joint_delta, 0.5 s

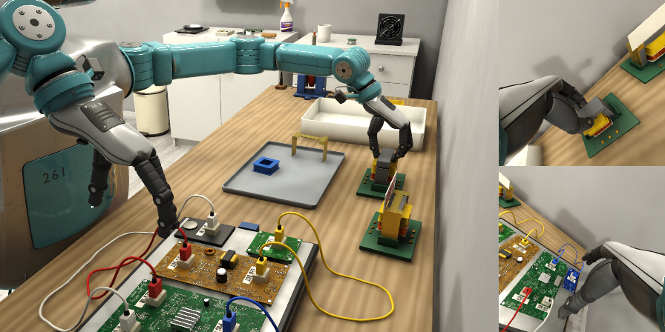R joints 121 49 -75 127 78 -97 76, 489 -172 234, 0 0 -100, 100 0 0, 96, tips 15 -12 123, 21 106 124, 4 106 125. L joints 102 66 -84 76 77 -57 19, 645 483 87, -1 0 -100, -99 -10 1, 23, tips 15 -27 124, 21 -65 125, 4 -66 125. Torso joints 166. Base. Camera 848 -512 516, -45 79 -43, 87 49 0

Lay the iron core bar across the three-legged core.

L497500500500499502501502t500501500i500499500m500499500 B500500500
